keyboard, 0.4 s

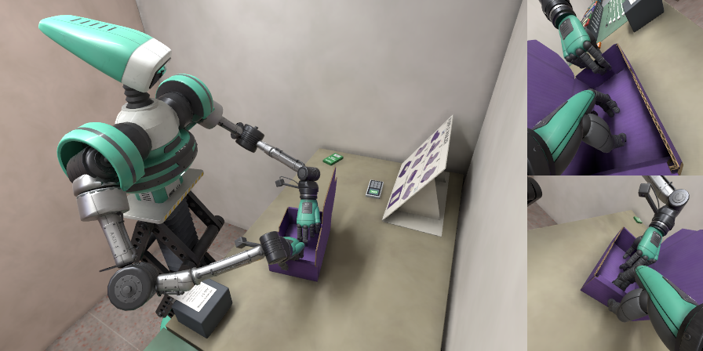R -3 746 627, 4 100 2, 35 -3 94, 7, tips 16 38 122, 24 61 124, 6 61 123, -10 43 54, -22 42 50. L 66 775 769, 2 100 0, 20 0 98, 40, tips 14 -19 125, 23 -75 125, 6 -74 125, -10 -40 66, -21 -39 60. Base. Camera 792, -6 55 83, 99 10 0

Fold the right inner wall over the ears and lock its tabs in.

R> x7 thumb 0 -2 1 index 0 2 -1 middle 0 1 1 L> x2 thumb 1 1 0 index 0 1 0
